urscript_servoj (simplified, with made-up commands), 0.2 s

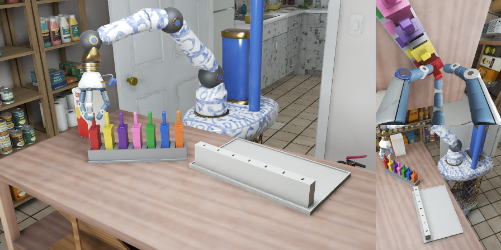R joints 8 34 -11 69 21 67 -1, 646 -100 1128, 26 15 -95, 90 -39 18, 25, tips 0 -20 146, 18 10 146, -18 11 146. Torso joints 581. Base. Camera 1478 925 1611, -74 -55 -38, -59 81 -4
servoj([0.1423, 0.5887, -0.1935, 1.2049, 0.3579, 1.1702, -0.0217])
rq_move(210)
set_thumb([0.000, -0.020, 0.146])
set_index([0.018, 0.010, 0.146])
set_middle([-0.018, 0.011, 0.146])
set_torso([0.581])
set_base([0.000, 0.000, 0.0000])

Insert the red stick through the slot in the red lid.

servoj([0.1430, 0.5838, -0.1956, 1.1664, 0.3528, 1.2113, -0.0087])
rq_move(208)
set_thumb([0.000, -0.021, 0.146])
set_middle([-0.018, 0.010, 0.146])
set_base([0.000, 0.000, 0.0001])
